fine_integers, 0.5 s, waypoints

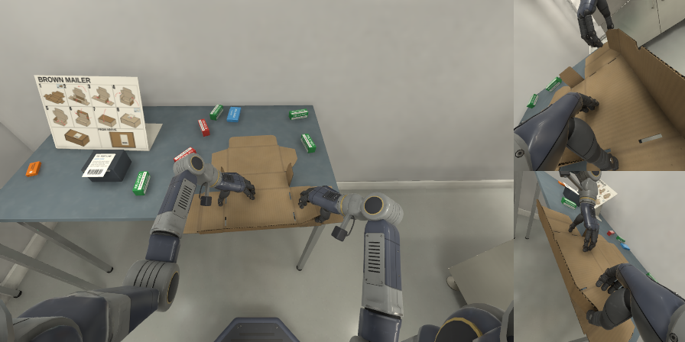R 460 -172 67, 13 13 -98, 73 66 18, 47, tips 15 15 125, 21 77 125, 4 77 125, -12 78 122, -27 80 109. L 538 73 15, 2 -3 -100, -26 97 -3, 96, tips 15 11 122, 21 -106 124, 4 -105 125, -13 -107 122, -28 -104 102. Base. Head 0 50. Camera 108 -1 690, 64 0 -77, 0 -100 0
46018,-17169,6683,12363,28037,2598,4699,1543,1539,12478,2088,7738,12507,413,7738,12542,-1238,7752,12182,-2728,8013,10899,53763,7301,1524,-4048,30940,-450,9600,1498,1139,12227,2076,-10583,12415,450,-10473,12545,-1251,-10669,12195,-2784,-10417,10221,0,0,0,9,8719

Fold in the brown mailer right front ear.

47782,-10744,8532,12388,27997,2579,4516,1443,1758,12377,2087,7741,12504,411,7702,12514,-1240,7739,12180,-2724,8000,10900,53352,7468,349,-3995,31133,-69,8701,1488,696,12321,2071,-10580,12357,457,-9566,12746,-1247,-10616,12204,-2768,-10402,10294,1,-8,-3,7,8717
